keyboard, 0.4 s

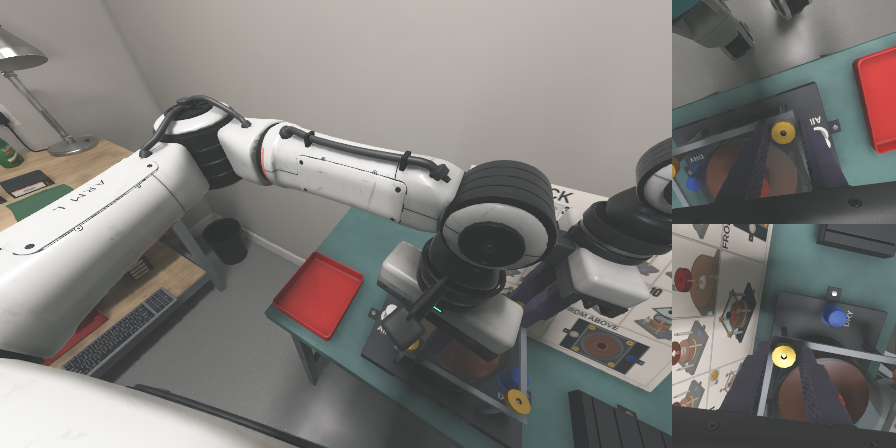R 311 364 167, 0 100 0, -47 0 -88, 35. L 113 367 118, 0 100 0, -76 0 66, 35. Base. Head 15 45. Camera 1365, 0 71 71, 100 0 0

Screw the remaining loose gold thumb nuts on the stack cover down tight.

R> q32 L> q36
